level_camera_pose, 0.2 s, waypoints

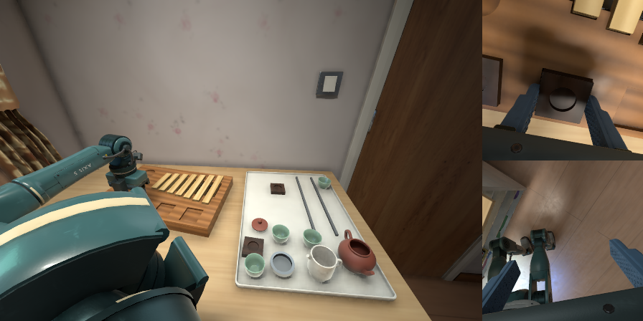R 456 155 -154, 0 100 0, 65 0 -76, 110. L -352 418 470, 0 100 0, 97 0 -22, 55. Base. Head 50 29. Camera 1270, 0 48 88, 100 0 0
R614539212500600500565500424110 L412604367500600500597500478055 B500500500 E500500

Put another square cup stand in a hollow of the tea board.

L412604367500600500598500478045
